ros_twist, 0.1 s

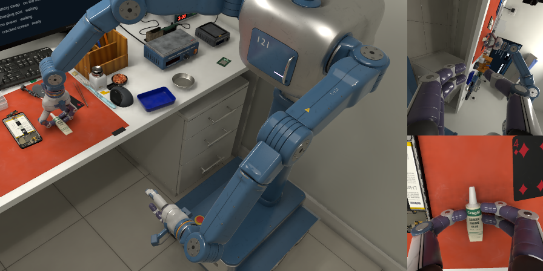R 580 -518 764, 0 -10 -100, -100 1 0, 21, tips 0 -21 130, 12 16 130, -12 18 130. L 593 -6 866, -15 -94 -31, 22 -34 91, 32, tips 0 25 145, 12 -25 147, -12 -24 147. Camera 1042 473 1804, -56 -43 -71, -69 71 12

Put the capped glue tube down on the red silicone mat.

right_twist: {linear: {x: -0.004, y: -0.001, z: -0.008}, angular: {x: 0.00, y: 0.00, z: 0.00}}
right_gripper: {position: 0.006}
right_thumb: {thumb_x: 0.000, thumb_y: 0.000, thumb_z: 0.000}
right_index: {index_x: 0.000, index_y: 0.000, index_z: 0.000}
right_middle: {middle_x: 0.000, middle_y: 0.000, middle_z: 0.000}
left_twist: {linear: {x: 0.000, y: 0.000, z: 0.000}, angular: {x: 0.00, y: 0.00, z: 0.00}}
left_gripper: {position: 0.032}
left_thumb: {thumb_x: 0.000, thumb_y: 0.000, thumb_z: 0.000}
left_index: {index_x: 0.000, index_y: 0.000, index_z: 0.000}
left_middle: {middle_x: 0.000, middle_y: 0.000, middle_z: 0.000}
